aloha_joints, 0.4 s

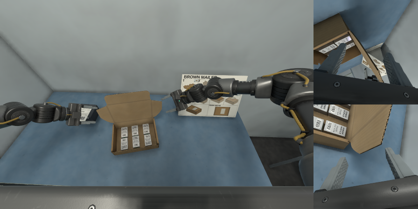R joints 82 31 -114 93 -16 8 -158, 564 -53 185, 14 74 -66, 73 38 57, 70. L joints 77 74 -112 105 -16 15 10, 493 358 185, 38 -65 -66, 81 -11 57, 70. Torso joints 863. Base. Head 0 52. Camera 126 1 752, 62 0 -79, 0 -100 0
[1.349, 1.285, -1.953, 1.824, -0.279, 0.257, 0.173, 0.64, 1.424, 0.549, -1.983, 1.627, -0.283, 0.135, -2.766, 0.64, 0.863, 0.000, 0.000, 0.000, 0.001, 0.907]

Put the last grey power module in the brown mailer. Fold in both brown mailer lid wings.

[1.169, 1.385, -1.997, 1.994, 0.081, 0.081, -0.138, 0.64, 1.435, 0.595, -2.230, 1.861, 0.127, -0.179, -3.017, 0.64, 0.864, 0.000, 0.000, 0.000, 0.001, 0.906]
